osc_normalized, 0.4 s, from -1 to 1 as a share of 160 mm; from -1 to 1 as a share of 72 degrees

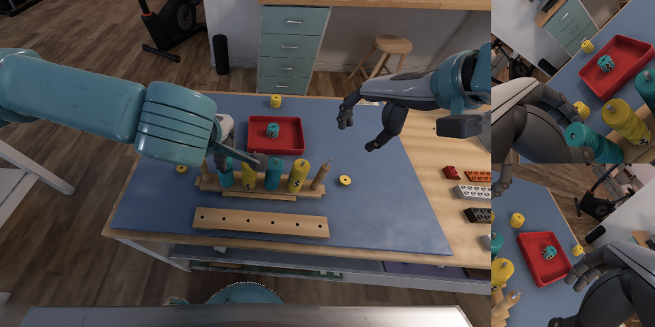R 424 -209 199, 0 0 -100, 90 43 0, 47, tips 16 16 124, 24 77 125, 6 78 125. L 415 44 134, 0 0 -100, -100 8 0, 28, tips 15 -25 125, 23 -68 125, 6 -69 125. Base. Head 0 56. Camera 171 0 474, 56 0 -83, 0 -100 0

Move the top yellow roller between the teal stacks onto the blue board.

[0.000, 0.000, 0.004, 0.000, 0.000, 0.000, 0.02, 0.000, 0.000, 0.000, 0.000, 0.000, 0.000, 0.000, 0.000, 0.000, 0.000, 0.001, -0.084, 0.000, 0.000, 0.000, 0.37, -0.009, 0.121, 0.028, 0.006, -0.055, 0.011, 0.002, -0.073, 0.024, 0.000, 0.000, 0.000, 0.000, 0.000]
